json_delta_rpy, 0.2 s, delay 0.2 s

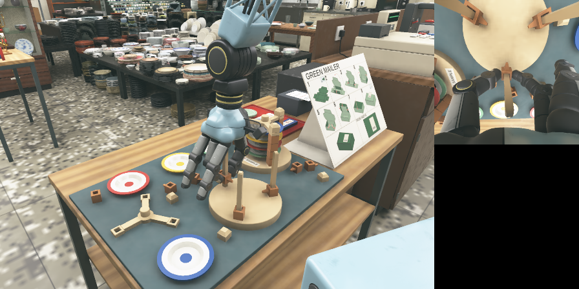R 627 120 75, -2 5 -100, -41 91 5, 19, tips 0 -22 175, 30 104 173, 0 20 178, -30 100 174. Camera 54 342 480, 83 -29 -47, -33 -94 0

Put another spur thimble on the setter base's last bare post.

{"arm": {"position": {"x": 0.1, "y": -0.2, "z": -0.6}, "grip": 0.18, "thumb": {"thumb_x": 0.0, "thumb_y": -5.4, "thumb_z": 0.4}, "index": {"index_x": 0.0, "index_y": 4.7, "index_z": -3.0}, "middle": {"middle_x": 0.0, "middle_y": 5.2, "middle_z": 0.1}, "ring": {"ring_x": 0.0, "ring_y": 7.1, "ring_z": -4.1}}}
